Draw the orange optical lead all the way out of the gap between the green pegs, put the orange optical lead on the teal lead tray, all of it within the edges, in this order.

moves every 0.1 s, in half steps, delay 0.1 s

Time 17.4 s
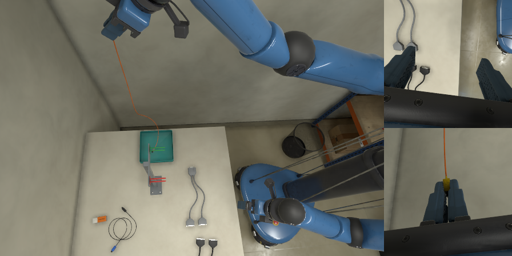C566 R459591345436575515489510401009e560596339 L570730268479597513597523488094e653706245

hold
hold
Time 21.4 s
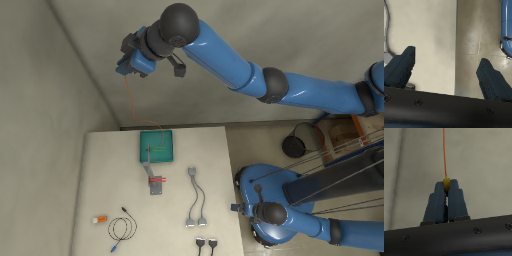C566 R458622345435575515489510401009e559626339 L570761268478597513597523488094e654735244

R500522500e504516499 L501522502e494534502
L500508500
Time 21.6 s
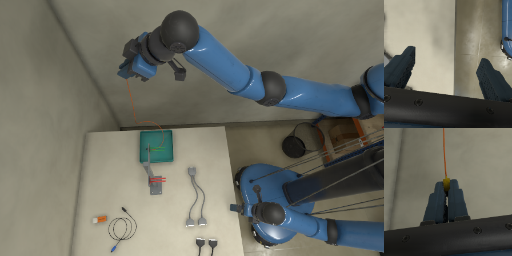C566 R459626345436575515489510401009e559630339 L570764268478597513597523488094e654740244

hold
hold
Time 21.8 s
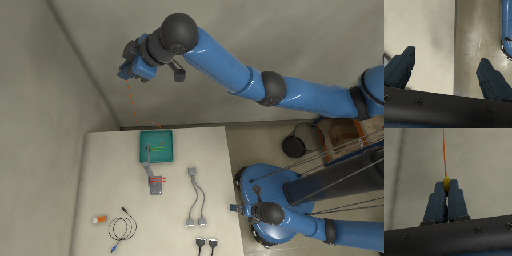C566 R458626345435575515489510401009e560630339 L570764268478597513597523488094e653742245

hold
hold
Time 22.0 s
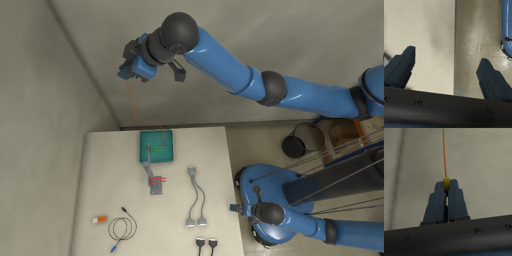C566 R459626345435575515489510401009e560630339 L570764268478597513597523488094e653742245

hold
hold
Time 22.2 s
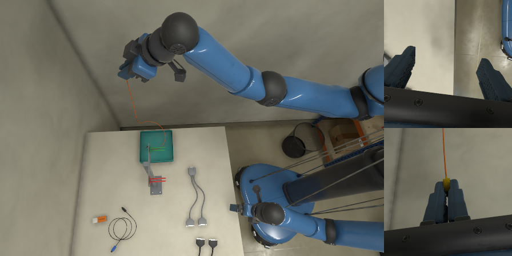C566 R459626345435575515489510401009e560630339 L570764268478597513597523488094e653742245

hold
hold
